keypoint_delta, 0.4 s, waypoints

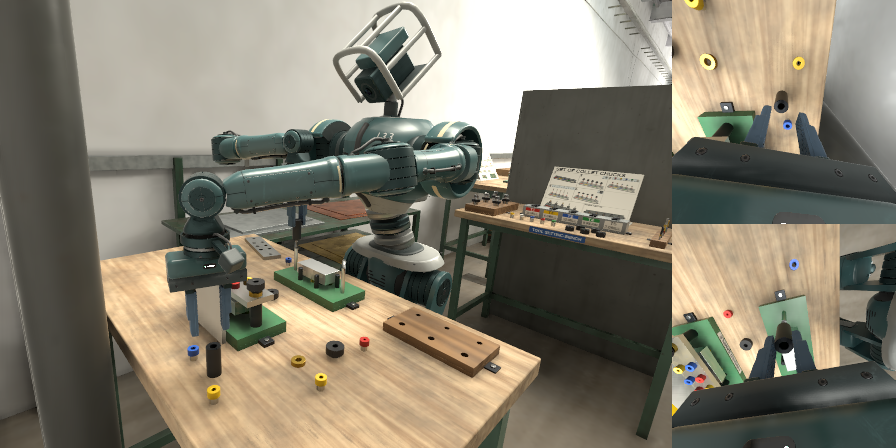R -93 238 944, 1 100 0, 72 0 69, 23. L -186 307 522, 1 100 0, -88 1 -48, 36. Base. Camera 402, 1 25 97, 100 -5 0

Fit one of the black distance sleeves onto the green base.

R500529500516500519482500486 L500500500 B500500500
